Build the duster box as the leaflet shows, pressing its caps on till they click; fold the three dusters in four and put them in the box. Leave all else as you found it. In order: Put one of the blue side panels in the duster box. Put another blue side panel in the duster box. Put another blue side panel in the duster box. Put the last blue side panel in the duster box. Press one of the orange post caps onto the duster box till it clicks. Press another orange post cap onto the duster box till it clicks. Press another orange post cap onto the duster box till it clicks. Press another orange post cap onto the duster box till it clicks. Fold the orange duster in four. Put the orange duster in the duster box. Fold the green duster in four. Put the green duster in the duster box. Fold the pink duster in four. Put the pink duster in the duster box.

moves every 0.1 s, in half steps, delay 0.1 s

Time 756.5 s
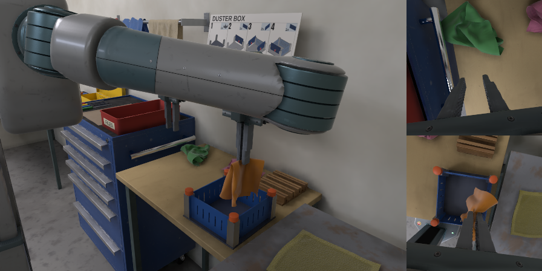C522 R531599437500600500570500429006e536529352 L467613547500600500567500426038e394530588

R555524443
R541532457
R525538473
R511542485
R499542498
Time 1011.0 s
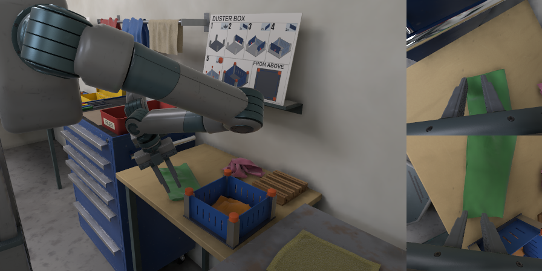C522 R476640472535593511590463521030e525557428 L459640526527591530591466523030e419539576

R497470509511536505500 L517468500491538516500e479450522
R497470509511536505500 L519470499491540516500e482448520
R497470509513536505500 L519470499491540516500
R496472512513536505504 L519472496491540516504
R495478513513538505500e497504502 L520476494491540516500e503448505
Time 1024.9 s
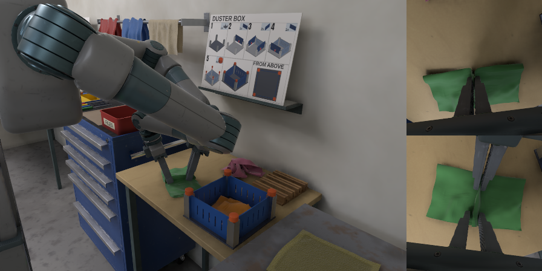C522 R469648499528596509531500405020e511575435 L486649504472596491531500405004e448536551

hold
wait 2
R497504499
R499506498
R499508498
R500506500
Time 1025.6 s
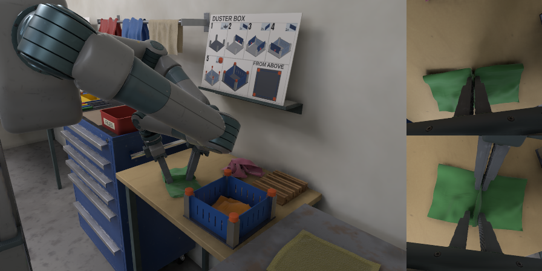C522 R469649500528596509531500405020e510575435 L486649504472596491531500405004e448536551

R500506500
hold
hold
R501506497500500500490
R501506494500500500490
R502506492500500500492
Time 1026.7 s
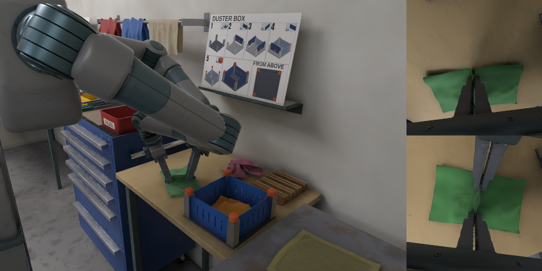C522 R469649499528595510531501405005e511575434 L486649504472596491531500405004e448536551

R499502496498500501490 L497502499
R499498496 L497498499
R499492496 L497490499
R501482497 L497482499
R499474498 L499472498
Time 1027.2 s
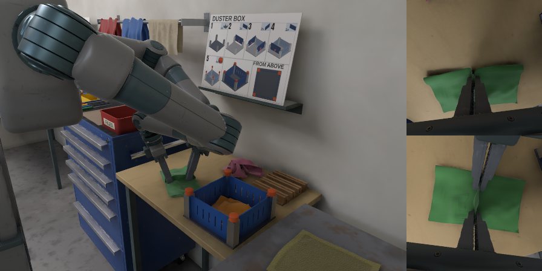C522 R469648499528596509531500405004e511575434 L486649504472596491531500405004e448536552

R497466499 L498466497e504476502
R496464498 L498462497
R497462499e510478510 L499460498
R499460498 L500458500
R499456498 L497456499
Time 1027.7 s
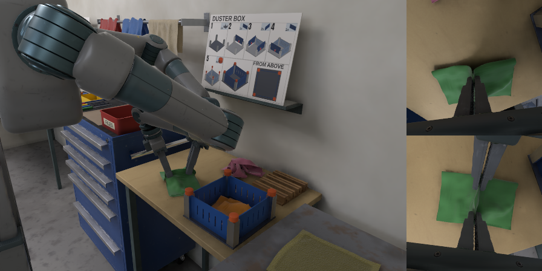C522 R469642498528596509531500405004e512572435 L486642504472596491531500405004e448531553

R499450498 L497450499
R499448498 L497448499
R497446499e515458519 L499446498
R499446498e521438527 L499446498
R499446498e526422531 L499446498
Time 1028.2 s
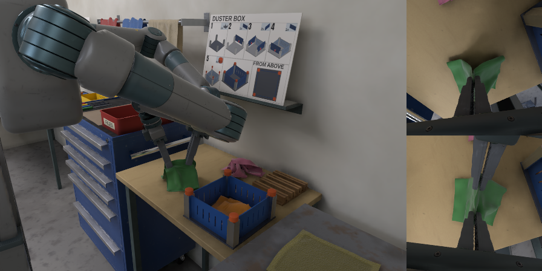C522 R469631499528596509531500405004e514567437 L486631504472596491531500405004e447524555

R502446496499498498500e528418527 L500444500500496500500
R507444493500492500500e526428514 L503444498500492500500
R509442489498488501500e529438500 L507440495500486500500
R514438485498482501500 L509438496500482500500
R519438485500480500500 L514436495500478500500
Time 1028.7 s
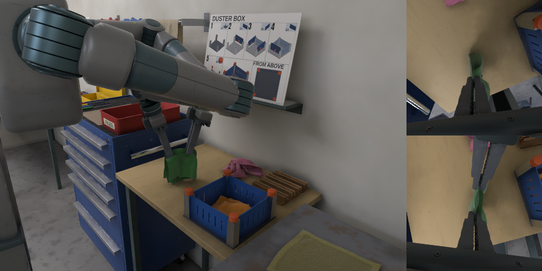C522 R470620498527596511536500407004e520552442 L487620504473596489536500407004e446516557

R520440484500478500500 L512442497500478500500
R519448485500480500500 L512448497498480501500e497470502
R514460488500484500500 L508460497498486501500e497478502
R507472493499488498500 L506472498500490500500
R504484495 L502484499500494500500
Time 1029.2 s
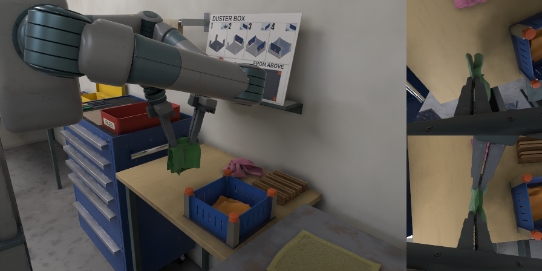C522 R474609495525596514548500413004e526543438 L490609503475596485548500413004e444509559

hold
hold
hold
hold
hold
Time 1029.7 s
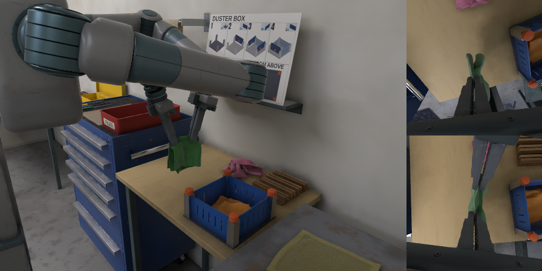C522 R475608495526596514550499414004e527541437 L490608504475596485550500414004e444508559

hold
hold
hold
hold
hold
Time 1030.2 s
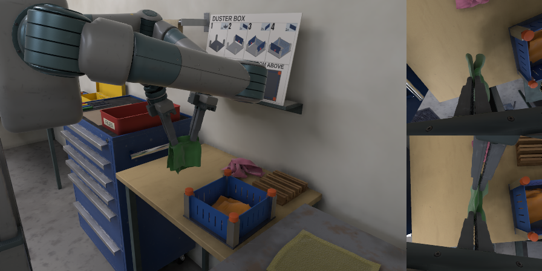C522 R475608495526596514550499414004e526541437 L490608504475596485550500413004e444508559

hold
hold
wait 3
R502496496500496500500 L501496497500496500500
R507492493500492500500 L505492497500492500500
R517486486501484502500 L512484492500484500500
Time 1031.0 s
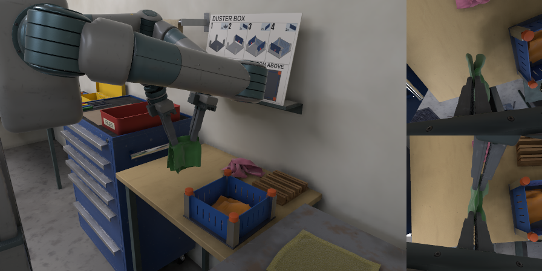C522 R475608495526596514551499414004e527541437 L490608503475596485551500414004e444508559

R527480479501476502500 L518478490502476499500
R538474474500468500500 L523474487502468499500
R543470471500462500500 L527470486500464500500
R546468468500460500500 L530468487500460500500
R548466467500460500500 L530468487500458500500
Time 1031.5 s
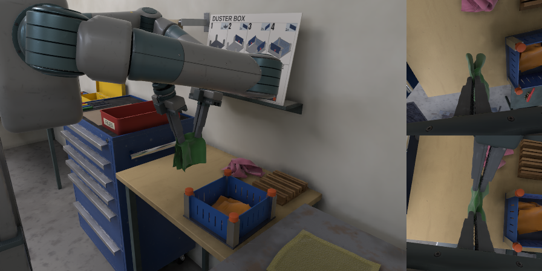C522 R482603490522596520567500426004e533535427 L495603501478596480567500426004e444506559

R549470469500460500500 L531470486500458500500
R550472471500460500500 L531474486500458500500e504484492
R553478471500458500500e525462403 L533478485500460500500
R554484473500458500500e521464403 L533484485500458500500
R557488473500458500500 L534486482499458498500
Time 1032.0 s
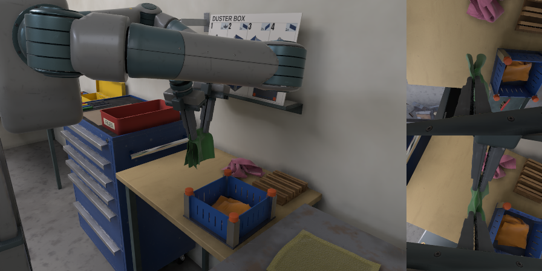C522 R493598484515596525586500449004e540527408 L502598499485596475586500449004e444502558

R558490475500458500500 L534490482499458498500
R558492475501458497500 L532492483499460498500
R558492475501458497500 L535494483500460500500
R556494476502460499500 L533494485500458500500
R557494478500460500500 L535494483500458500500
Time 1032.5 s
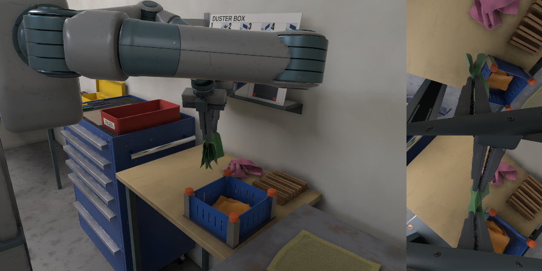C522 R506596479507596528597500477004e542521388 L509596495493596471597500477004e446500556

R557498480500458500500 L533496485499458498500
R558498482500458500500 L534498482499460498500
R558500485499458498500 L534500482499458498500e517488476
R559500487499458498500 L534502482500458500500e518486473
R559502487501458497500 L533502485500458500500e520488472
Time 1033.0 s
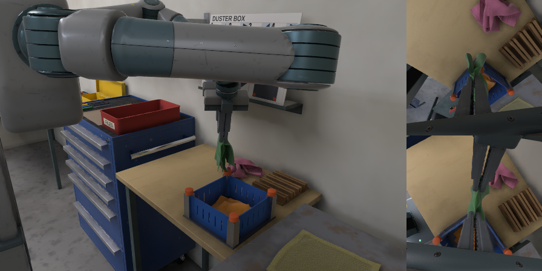C522 R518596475498596529600500507004e542519375 L517596491502596470600500507004e448498552

R559502487502458499500 L533502485502460499500e517496476
R560504485502460499500 L535504483501460497500e520494472
R562506484500460500500 L539506478501460497500
R566510484499460498500 L542510476499460498500
R568514483499460498500e500506500 L547514473500460500500
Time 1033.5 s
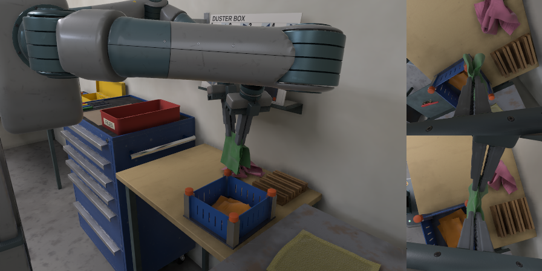C522 R532598472489596527593500536003e541519369 L525598488511596473593500536004e452495547

R571518480499460498500e501506509 L550518471500460500500
R571522480501462497500 L552522469500462500500
R566528479501464497500 L547528470499464498500
R557536480502466499500 L540536470499468498500
R544542482500472500500 L528542474501472497500
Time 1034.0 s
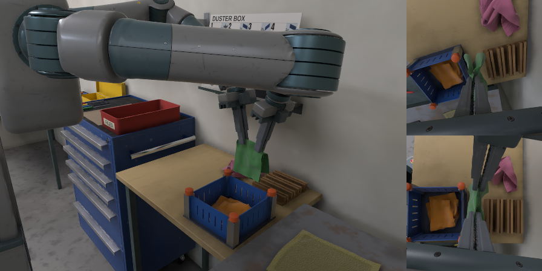C522 R547603467483596523580500560003e541521370 L536603481517596476580500560004e459496536

R530546484499478498500 L520544476501478497500e524538464
R518538488499486498500 L510538483502486499500e515542480
R509528492499492498500 L505528489500490500500e510542490
R502514496
R499506498
